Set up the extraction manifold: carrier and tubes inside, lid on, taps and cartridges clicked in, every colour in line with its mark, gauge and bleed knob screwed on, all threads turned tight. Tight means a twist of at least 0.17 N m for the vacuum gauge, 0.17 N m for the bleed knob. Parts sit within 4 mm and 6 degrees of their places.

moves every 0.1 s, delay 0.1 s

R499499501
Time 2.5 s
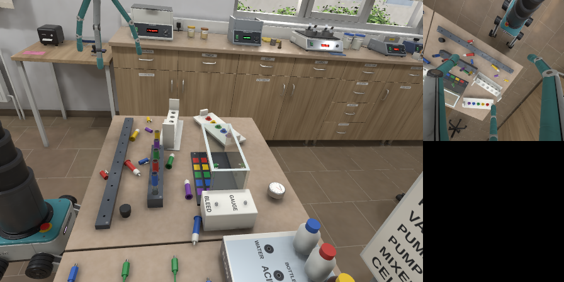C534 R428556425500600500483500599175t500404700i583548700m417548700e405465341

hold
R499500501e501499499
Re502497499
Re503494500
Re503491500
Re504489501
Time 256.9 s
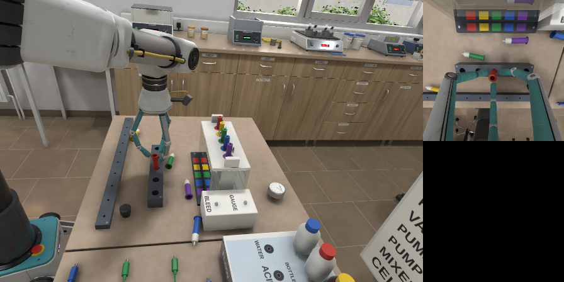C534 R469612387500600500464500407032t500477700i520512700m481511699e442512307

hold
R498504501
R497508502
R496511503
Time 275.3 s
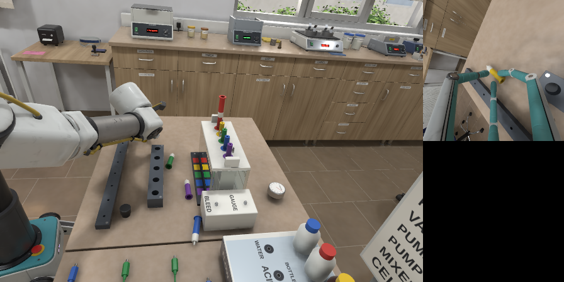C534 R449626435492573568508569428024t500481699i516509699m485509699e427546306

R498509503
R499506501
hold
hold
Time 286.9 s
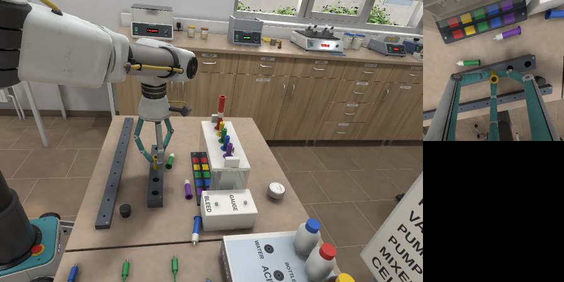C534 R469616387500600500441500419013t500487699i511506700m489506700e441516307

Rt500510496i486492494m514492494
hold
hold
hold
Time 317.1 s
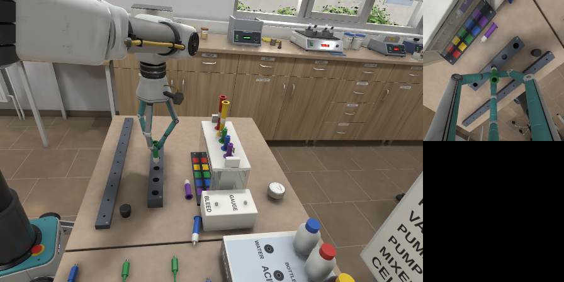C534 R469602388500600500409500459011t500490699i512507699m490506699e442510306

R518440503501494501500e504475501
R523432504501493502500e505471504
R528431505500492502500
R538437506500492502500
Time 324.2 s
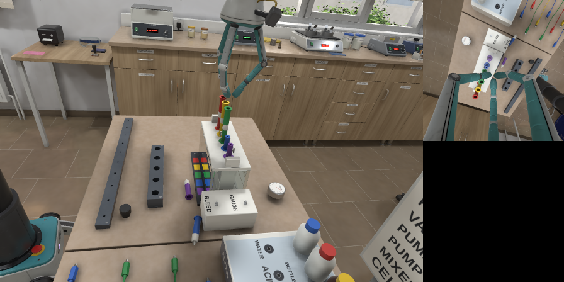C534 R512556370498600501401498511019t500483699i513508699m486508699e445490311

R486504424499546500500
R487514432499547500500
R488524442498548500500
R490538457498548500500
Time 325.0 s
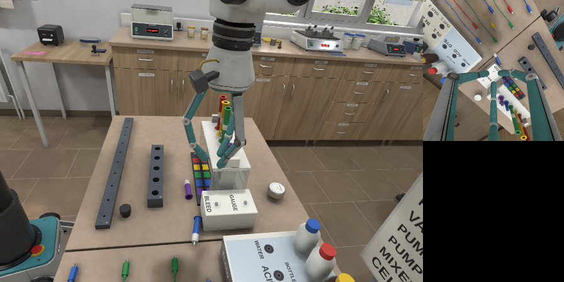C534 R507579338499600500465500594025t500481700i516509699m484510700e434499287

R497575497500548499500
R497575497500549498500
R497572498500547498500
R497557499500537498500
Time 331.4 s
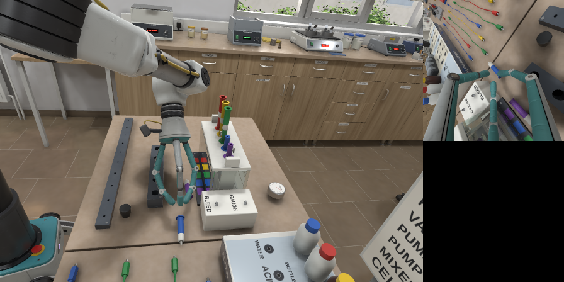C534 R489618350517574435482568572022t500482700i515509699m485509700e446516329

hold
R500503497
R501507493
R502513488500501500500
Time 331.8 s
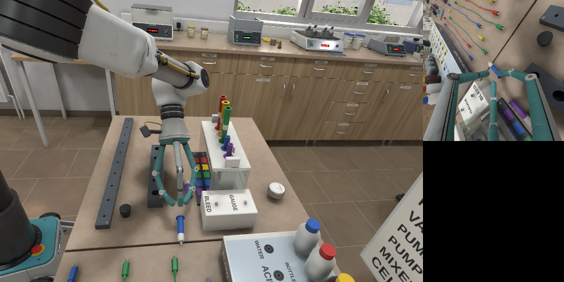C534 R490619350517574435482568571022t500482700i515509699m485509700e446516328

R503517484501502500500
R503520483
R503521484501502500500
R502517488
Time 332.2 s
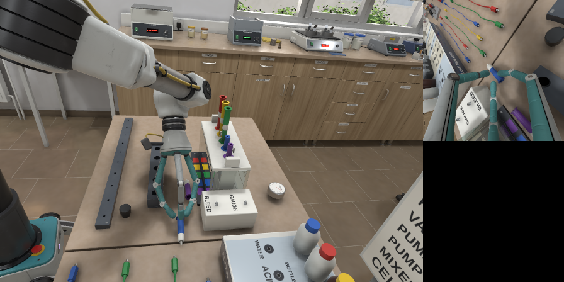C534 R491625345516574435483567572022t500482700i515509699m485509700e445519327

R501514494
R500509498
R499506500500500500500
hold
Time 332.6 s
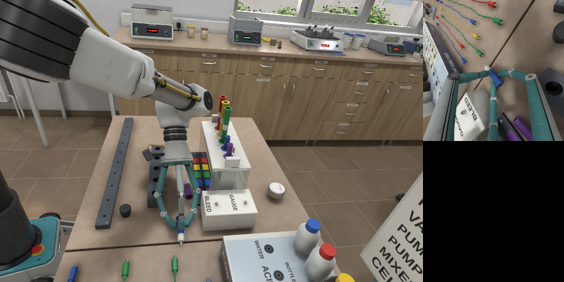C534 R491630342515574435484567573022t500482700i515508699m485508699e445522327

hold
Rm500502500
Rt500503500i498501501m502500500
Rt500505500i497499501m504499501
Rt500505500i496499501
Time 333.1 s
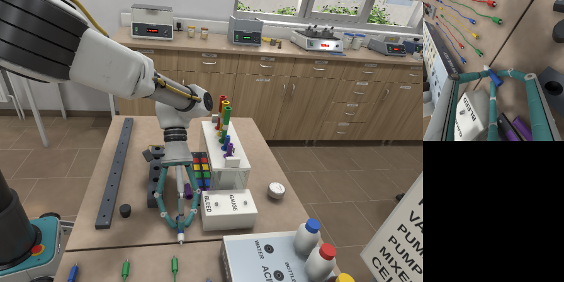C534 R491630342515574435484567573018t500484700i514506699m486506699e444522327

Rt500499500i496499500m500501500
Rt500504498i496499498m504499498
Rt500508497i491496496m510496496
Ri492497497
R498497500
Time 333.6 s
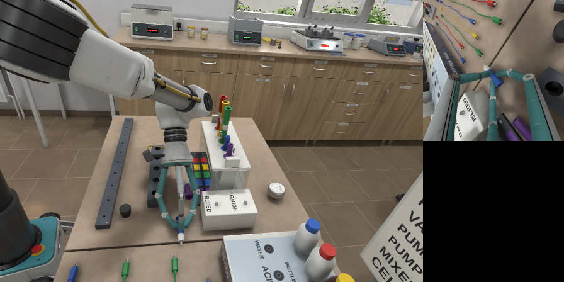C534 R491630342515574435484567573014t500486699i512505699m488505699e444522327

R498493500
R498483500i492496497
R499474501
R499473501t500503500i490496497m509496497
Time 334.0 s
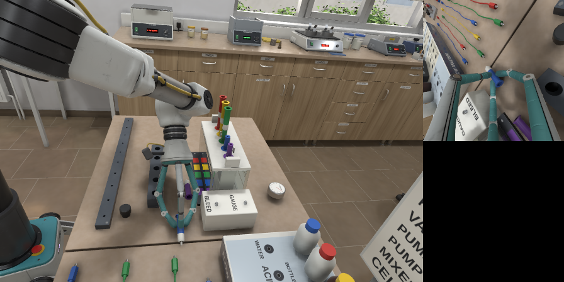C534 R491626342515574435484567573012t500489698i512505699m488506699e445520326

R499477500i489497497
R498486500
R499491501t500503499i490498497m510497497
Re501496501
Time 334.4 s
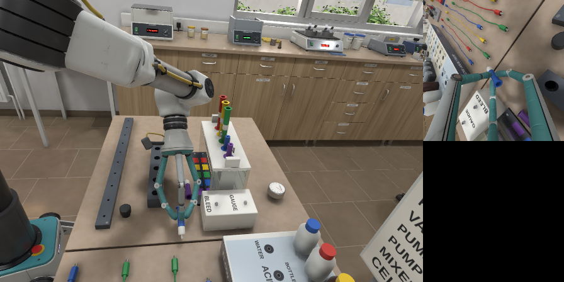C534 R491621342515575435484567573012t500489699i512505699m488505699e445517323

Rm510498497
Ri491498497
Rt500502499
Ri490499497
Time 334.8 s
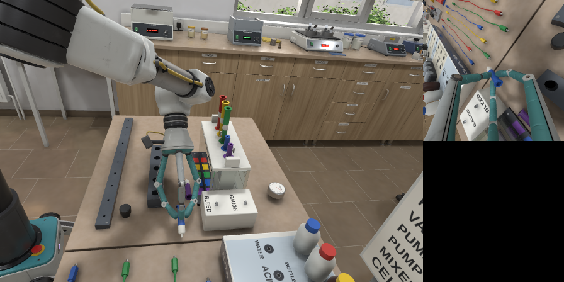C534 R491620342515574435484567573012t500489699i512505699m488506699e446516324

hold
R497497501504500501500m510498497
R493493503510500502500
R488487506520500503500
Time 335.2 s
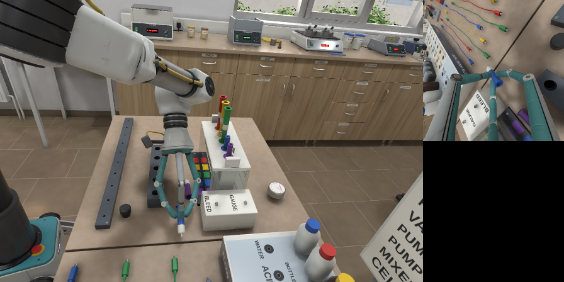C534 R491620343514577438483564575012t500489698i512506699m488506699e445515321

R483482509530500505500
R480479511538500506500
R478478512542500507500t500501500m510499497
R477477513543500507500
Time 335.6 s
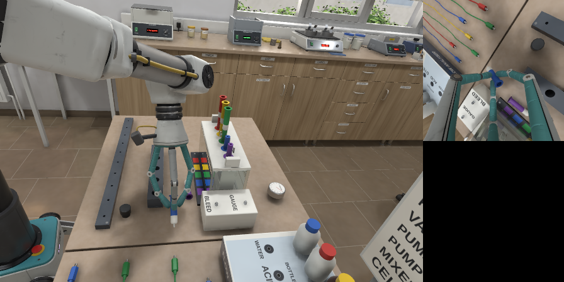C534 R485616348509595471480530593012t500489698i512506699m488506699e439509298

R477478514543500508500
R478478514543500508500
R478480514544500508500i489499496
R481486512540500507500
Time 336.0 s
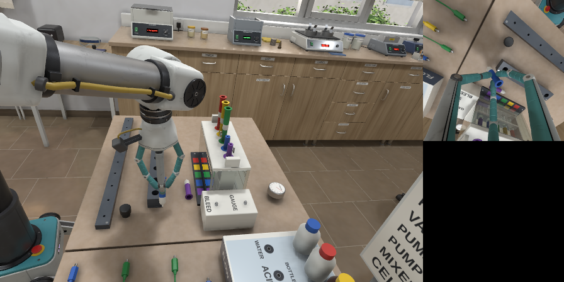C534 R476610356500598519479481596012t500489699i512506699m488506699e424509276

R486495509532500505500
R492503506522501503500
R496507504513501502500
R497507502
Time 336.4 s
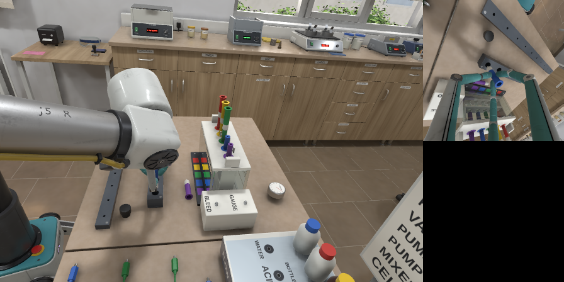C534 R473609360496589546481454587012t500489699i512507699m488506699e417510269

R498505501m511498497
hold
hold
hold
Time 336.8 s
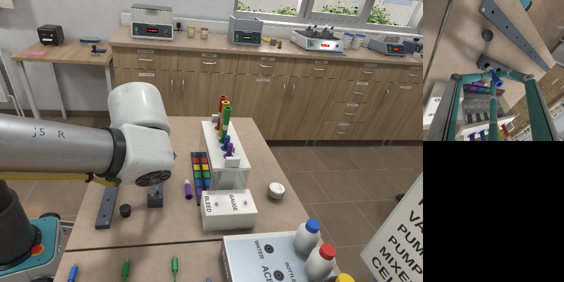C534 R473610361496587549482451585012t500489699i512507699m488507699e416511269

hold
R498499501
R498501501501500499500
R498504500502500499500
R498505499503500499500
R499506500
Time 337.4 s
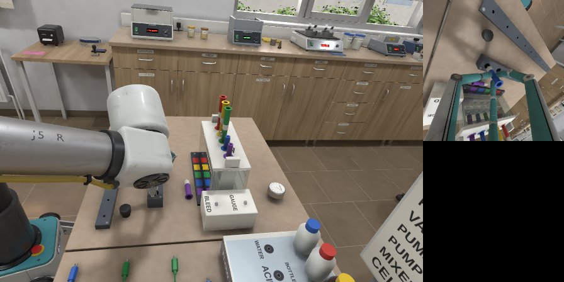C534 R472611361496586550481450585012t500489699i512507699m488507699e415512268

R499506500
R498506501
R498506501
R499506501
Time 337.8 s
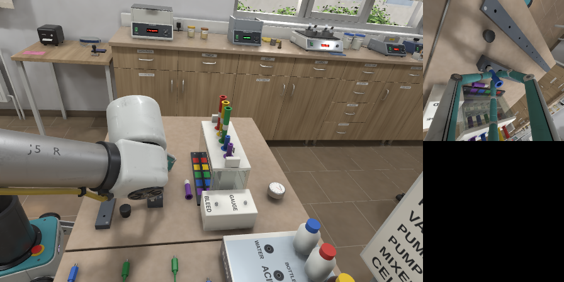C534 R473614361497586552481449584012t500489699i512507699m488507699e415513269

R499506501
R499506500
R498506500
R498506500e502501502
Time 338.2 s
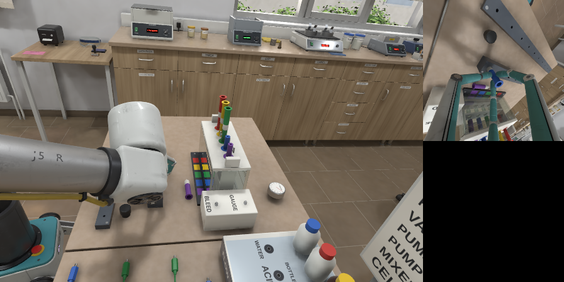C534 R473616361497586552481449584012t500489699i512507699m488507699e416514269

R498506501
R499505501
R499504501i490498497
hold
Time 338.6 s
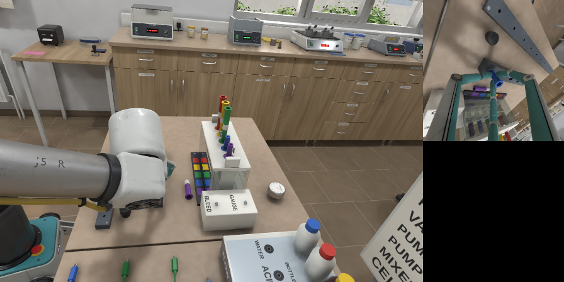C534 R473619361497586552481449584012t500489699i512507699m488507699e416514270

hold
hold
hold
Rt500501500i495499499m506499499
Rt500499500i500500501m500500501
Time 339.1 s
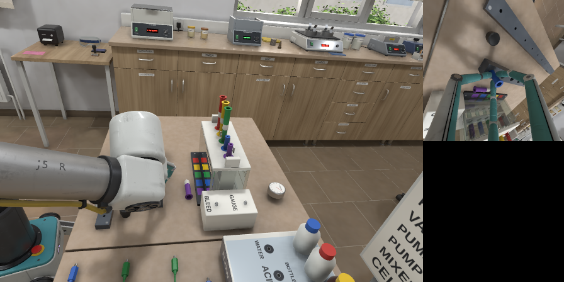C534 R473619361497586552481449584012t500489699i512506699m488507699e416515270

Ri501500500m499500500
Rt500498500i501501499m499501499
Rt500497500i501501499m498501499
Rt500497500i502502500m498502500
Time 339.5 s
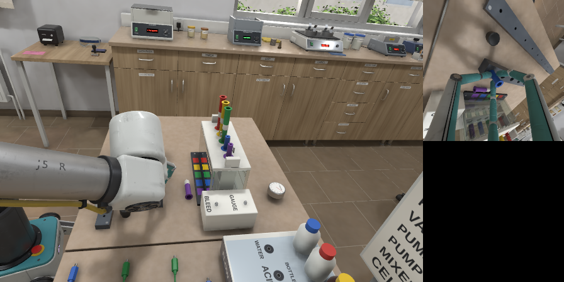C534 R473619361497586552481449584016t500488699i514507699m486507699e416515270

Rt500492500i506504500m494504500
Rt500492500i505503500m496503500
Ri503502500m497502500
hold
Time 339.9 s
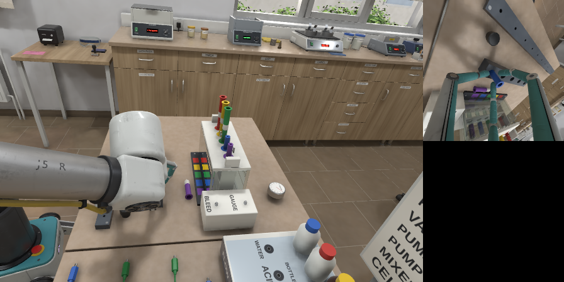C534 R473619361497586552481449584030t500479699i519511699m481511699e416515270

R498496501498500500500t500499501
R498491500494500500500
R498487502486501500500
R497484507476501499500
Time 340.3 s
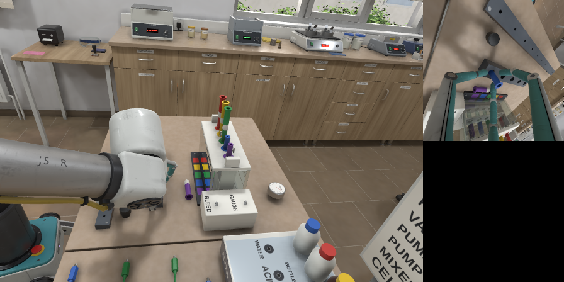C534 R472618360497587548481452586031t500477700i519511699m481511699e417513271

R498484510469502498500
R500485511467503498500
R501487508470503497500
R501489506476503498500
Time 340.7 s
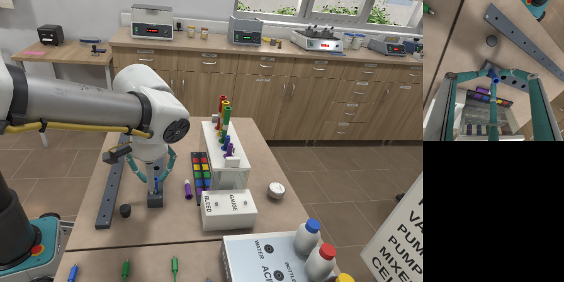C534 R472614362498598519483481597031t500477700i519511699m481511699e428509281

R500492504484502498500
R499494503491501499500
hold
hold
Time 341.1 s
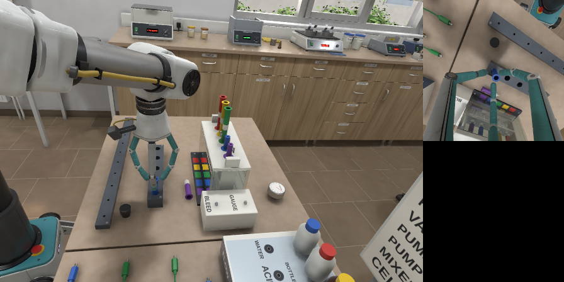C534 R473612362500600501485499599031t500477700i519511699m481511699e433508287

R498499500
hold
hold
R498504502
R498508503
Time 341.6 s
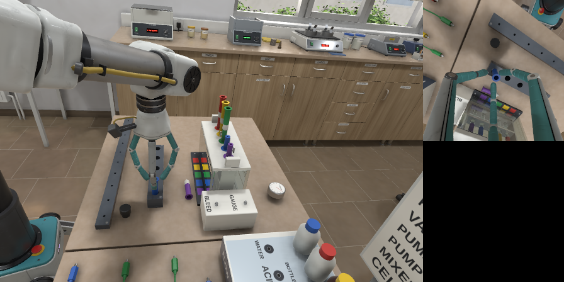C534 R472613362500600500485500599031t500477700i519511699m481511699e433508288

R498511504
R498509503
R498506502
hold
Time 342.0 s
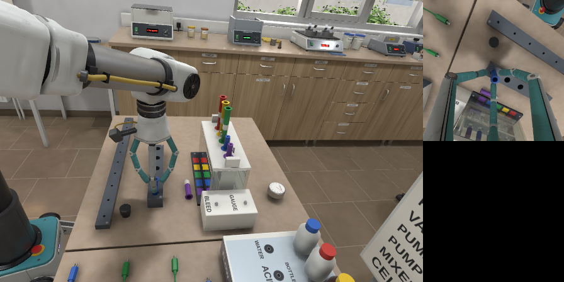C534 R472616362500600500485500599031t500477700i519511699m481511699e433510289

hold
Rt500503500i499499501m502499501
Rt500506500i497498501m504498501
Ri496498500m504498500
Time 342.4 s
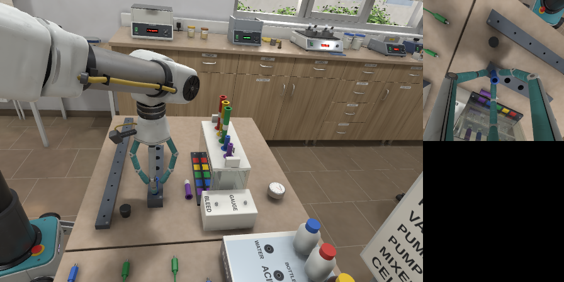C534 R472617362500600500485500599027t500480700i518510700m482510700e433510289

Rt500506500i495497500m506497500
Rt500506500i495497500m506497500
Rt500506500i496497500m505497500
Rt500506500i495497500m506497500
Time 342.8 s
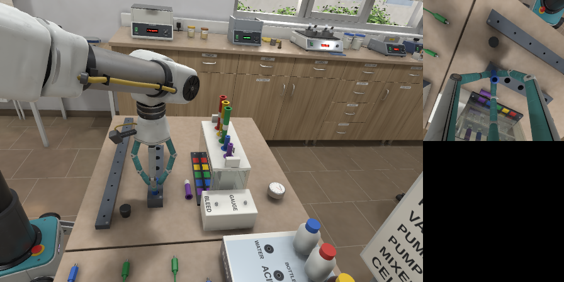C534 R472617362500600500485500599014t500488700i513507700m489507700e433510289

Rt500502499i497499499m503498499
Rt500505498i492496497m508495497
Rt500509496i487493494m513492494
Rt500511496i485491494m515491493
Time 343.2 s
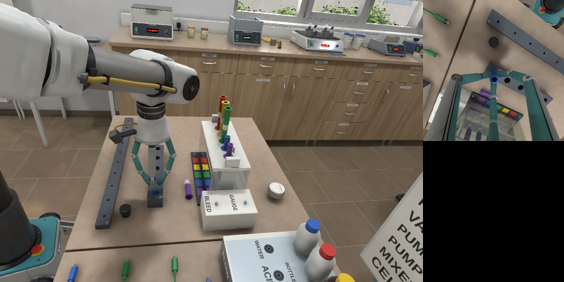C534 R472617362500600500485500599011t500489699i511507700m490506700e433510289

Rt500511496i486492494
hold
hold
R499498501
R499495501
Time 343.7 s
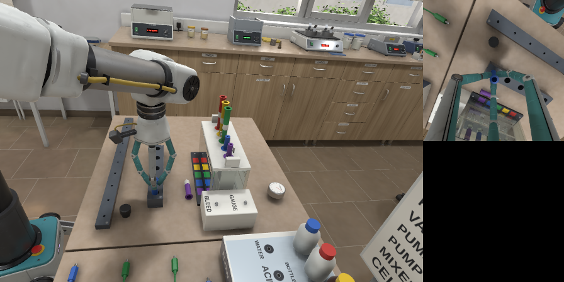C534 R472617362500600500485500599010t500489699i511506699m490506700e433510289

R499491501
R498481501
R498472500e499487495
R498470501
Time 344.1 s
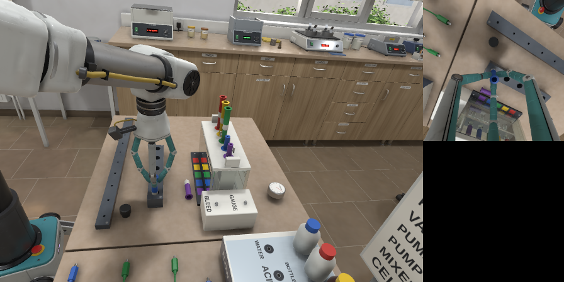C534 R472612362500600500485500599010t500489699i511506699m490506700e433508288

R498475501
R499484500
R499491500
hold
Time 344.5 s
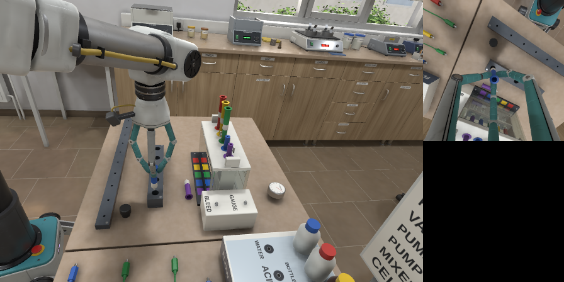C534 R472606362500600500485500599010t500489699i511506699m490506700e433505287

hold
hold
R508491505
R518482510
R533469517
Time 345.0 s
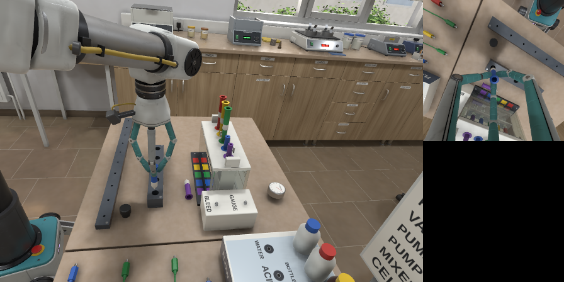C534 R474604363500600501485499599010t500489699i511506699m490506700e434505288

R544461522501500501500
R552454526
R554453527502500500500
R554451528
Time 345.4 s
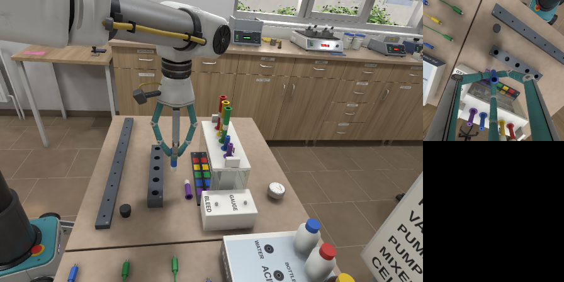C534 R489592370499600502485498599010t500489699i511506699m490506700e440502299

R554452527502500500500
R554451527
R551455526501500500500i486492494m515493493
R541469521501500499500
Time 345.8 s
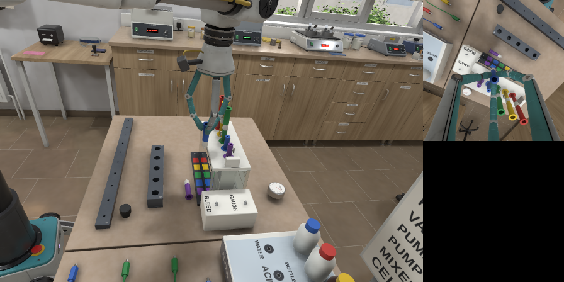C534 R508576379498600504485496599010t500489699i511506699m490506700e446497315

R527485515501500499500
R514499508
R505504503
R501504501m514491494
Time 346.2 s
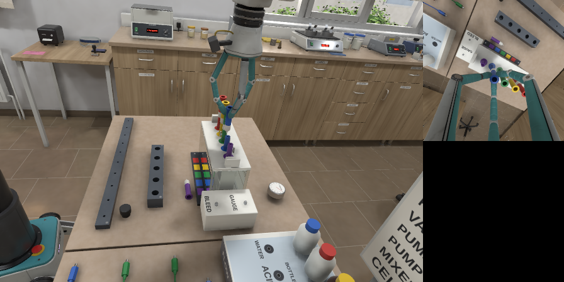C534 R517571383498600505485495599010t500490699i511506699m491507699e448496324

R499502500
hold
hold
hold
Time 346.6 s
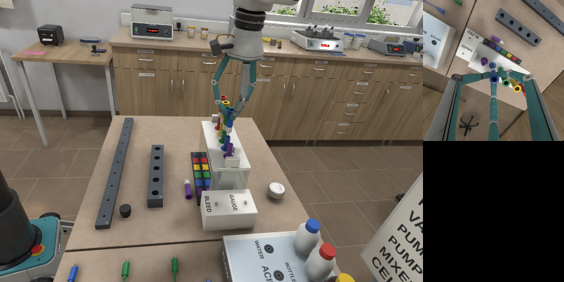C534 R518573383499600505485495599010t500490699i511506699m490506699e448497324

hold
R499500501499500502500
R500502502498500503500
R500504502
R499505502
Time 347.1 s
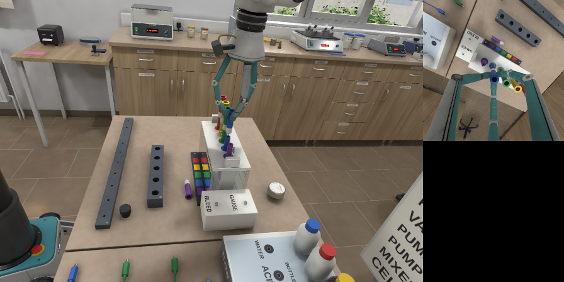C534 R518574384496600503485496599010t500490699i511506699m490506699e449497327

R498505500
R498504499
R498503500
R498498501
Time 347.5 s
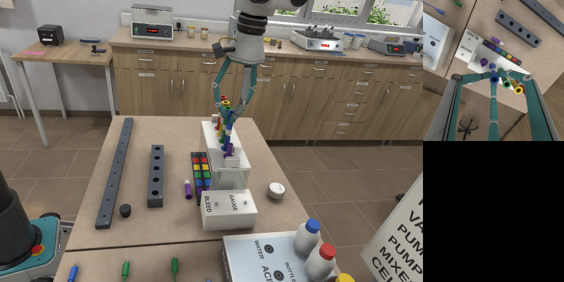C534 R518575384496600503485496599010t500490699i511506699m490506699e449498328

hold
R498498500
hold
hold
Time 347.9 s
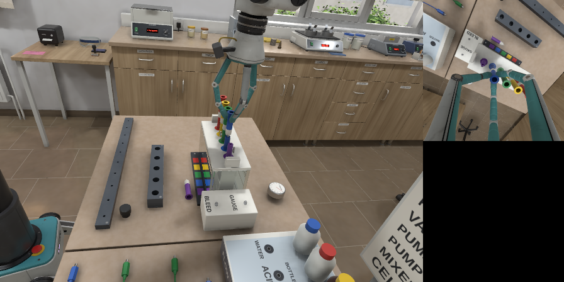C534 R518575384496600503485496599010t500490699i511506699m490506699e449497328

hold
Rt500514494i480489491m519489492
Rt500520492i473485487m526484488
R498500500500500501500t500521491i472485486m527484487
R498502500t500520492
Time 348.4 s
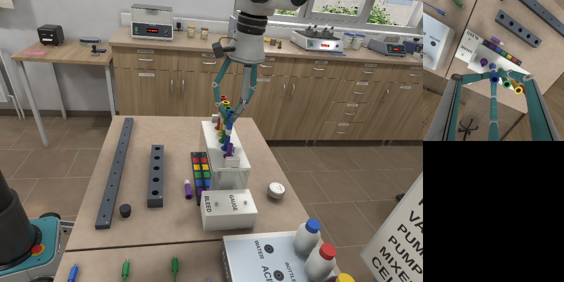C534 R518574384496600503485496599009t500490698i511506699m491506699e449497328

R498505500i472484487
R498507501
R498508500
R498510500
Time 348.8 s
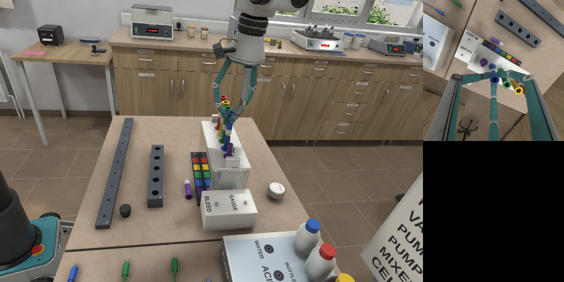C534 R518575384495600503485496599009t500491698i511507699m491506699e449498328

R499511500
R498512500
hold
R498508499
